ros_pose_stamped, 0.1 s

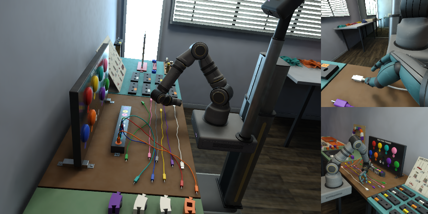R 284 -120 45, -5 -77 -64, -100 7 0, 12, tips 13 22 105, 13 56 105, 5 36 62. Base. Camera 473 1201 734, -7 -88 -48, -99 2 12
pose: {position: {x: 0.2841, y: -0.1200, z: 0.0449}, orientation: {x: 0.617, y: -0.663, z: 0.291, w: 0.309}}
gripper: {position: 0.0116}
thumb: {thumb_x: 0.0129, thumb_y: 0.0220, thumb_z: 0.1048}
index: {index_x: 0.0129, index_y: 0.0563, index_z: 0.1052}
middle: {middle_x: 0.0052, middle_y: 0.0362, middle_z: 0.0624}
base: {forward: 0.0000, left: 0.0000, turn_left: 0.000}

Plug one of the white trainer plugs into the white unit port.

pose: {position: {x: 0.2832, y: -0.1279, z: 0.0367}, orientation: {x: 0.617, y: -0.663, z: 0.290, w: 0.309}}
gripper: {position: 0.0115}
thumb: {thumb_x: 0.0128, thumb_y: 0.0221, thumb_z: 0.1048}
index: {index_x: 0.0128, index_y: 0.0561, index_z: 0.1051}
middle: {middle_x: 0.0052, middle_y: 0.0367, middle_z: 0.0621}
base: {forward: 0.0001, left: 0.0000, turn_left: 0.000}
